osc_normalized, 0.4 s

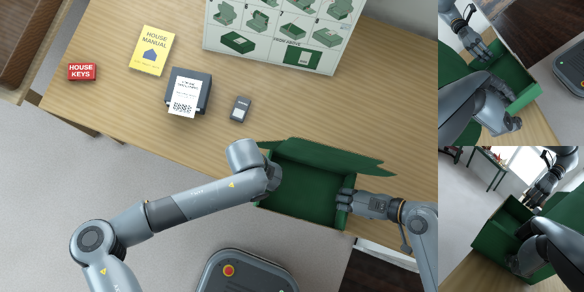R 514 -82 804, -1 22 -97, -8 97 22, 3, tips 16 40 120, 25 59 124, 6 60 124, -14 62 120. L 484 186 861, -2 24 -97, -7 97 24, 31, tips 17 -23 124, 26 -72 126, 6 -70 125, -15 -70 121. Base. Camera 378 253 1888, 15 6 -99, 37 -93 0

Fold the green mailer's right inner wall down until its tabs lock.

[-0.001, 0.015, -0.029, -0.446, -0.031, -0.003, 0.99, 0.012, 0.020, -0.017, 0.000, 0.000, 0.000, 0.000, 0.022, 0.013, 0.000, 0.000, 0.000, 0.000, 0.000, 0.000, 0.000, 0.000, 0.000, 0.15, 0.000, 0.000, 0.000, -0.001, 0.015, -0.004, 0.000, 0.000, 0.000, 0.000, 0.000, 0.000, 0.000, 0.000, -0.001]
